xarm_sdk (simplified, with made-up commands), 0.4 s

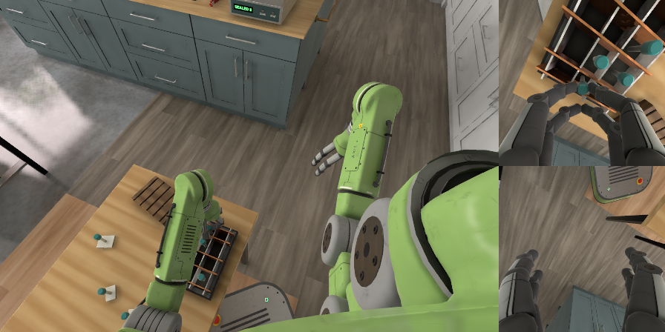R 384 -414 973, 0 0 -100, 19 98 0, 126, tips 18 -74 147, 18 74 147, -18 74 147, -18 -74 147. L 392 15 828, 0 0 -100, 15 99 0, 13, tips 18 15 147, 18 -14 147, -18 -7 144, -18 6 144. Base. Camera 98 -24 1593, 51 -17 -84, -32 -95 0
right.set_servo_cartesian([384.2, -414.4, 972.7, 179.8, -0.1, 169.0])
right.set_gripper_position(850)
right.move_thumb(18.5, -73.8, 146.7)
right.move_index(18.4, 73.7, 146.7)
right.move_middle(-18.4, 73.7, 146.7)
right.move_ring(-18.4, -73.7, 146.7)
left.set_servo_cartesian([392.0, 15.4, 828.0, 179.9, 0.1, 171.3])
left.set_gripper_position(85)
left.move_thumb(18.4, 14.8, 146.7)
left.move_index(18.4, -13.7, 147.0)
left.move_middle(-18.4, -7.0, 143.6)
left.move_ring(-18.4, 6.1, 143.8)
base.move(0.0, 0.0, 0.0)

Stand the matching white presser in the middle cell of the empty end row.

right.set_servo_cartesian([384.0, -414.2, 972.8, 179.8, -0.1, 169.0])
left.set_servo_cartesian([391.2, 16.2, 825.1, 180.0, 0.2, 171.3])
left.set_gripper_position(121)
left.move_thumb(18.4, 17.9, 146.7)
left.move_index(18.4, -16.8, 147.0)
left.move_middle(-18.4, -10.3, 143.7)
left.move_ring(-18.4, 9.4, 144.0)
base.move(0.1, 0.1, 0.0)
